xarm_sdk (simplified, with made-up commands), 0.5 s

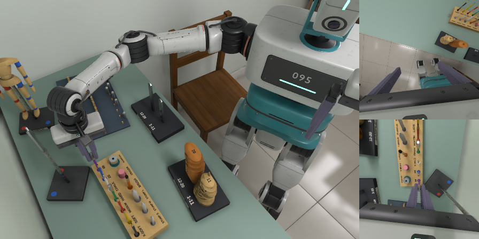R 538 -463 140, 1 -1 -100, 83 -55 1, 10. L 347 130 418, 0 0 -100, 0 -100 0, 128. Base. Camera 761 -12 884, -52 -31 -80, -51 86 0
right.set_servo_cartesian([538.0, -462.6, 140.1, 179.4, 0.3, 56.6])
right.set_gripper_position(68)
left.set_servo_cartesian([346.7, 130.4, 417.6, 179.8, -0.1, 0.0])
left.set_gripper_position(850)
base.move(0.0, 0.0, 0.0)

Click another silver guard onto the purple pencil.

right.set_servo_cartesian([537.0, -463.7, 148.7, 180.1, 0.7, 56.6])
right.set_gripper_position(2)
left.set_servo_cartesian([349.3, 128.4, 417.5, 179.9, 0.1, 0.0])
